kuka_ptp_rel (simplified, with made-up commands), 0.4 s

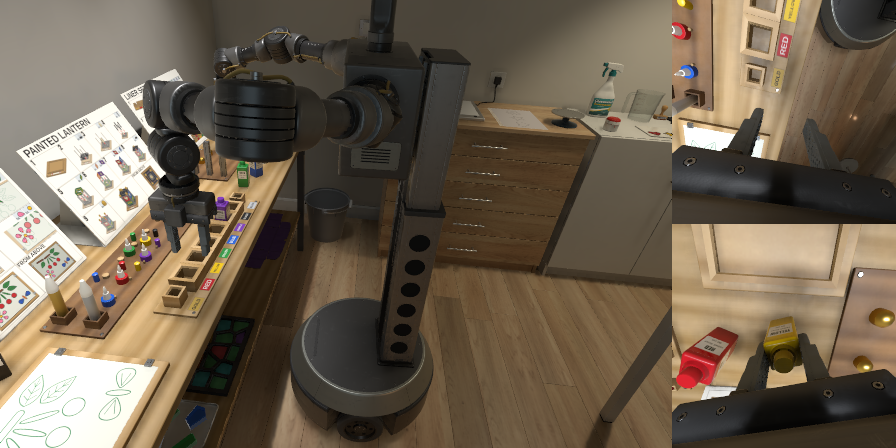R joints 94 40 -127 49 -66 24 -90, 601 -535 56, -1 0 -100, -23 97 0, 35. L joints 124 64 -126 120 -79 10 49, 415 442 174, 0 0 -100, -100 6 0, 50. Torso joints 729. Base. Camera 118 1092 668, 1 -84 -54, -100 -5 5

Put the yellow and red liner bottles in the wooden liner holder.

R: PTP_REL {A1 6.38, A2 2.82, A3 0.94, A4 6.69, A5 -4.98, A6 -1.96, A7 1.04}
R: GRIP(24.3)
L: PTP_REL {A1 0.10, A2 0.17, A3 0.00, A4 0.19, A5 -0.06, A6 -0.05, A7 0.03}
